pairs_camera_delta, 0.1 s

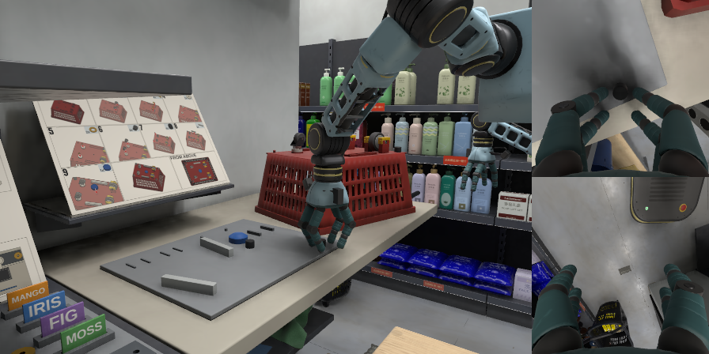R 738 27 1355, 0 99 17, -85 9 -51, 112, tips 19 -66 131, 19 66 131, -19 66 131, -19 -66 131. L 130 138 842, 0 99 17, 91 -7 40, 31, tips 19 24 131, 19 -23 131, -19 -24 131, -19 24 131. Base. Camera 303, 0 -99 -17

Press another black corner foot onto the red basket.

R: position x=+0 y=+0 z=+0 | L: position x=+0 y=+0 z=+0 grip=-18 thumb thumb_x=+0 thumb_y=-12 thumb_z=+0 index index_x=+0 index_y=+11 index_z=+0 middle middle_x=+0 middle_y=+12 middle_z=+0 ring ring_x=+0 ring_y=-11 ring_z=+0 | base forward=+0 left=+0 turn_left=+0.0
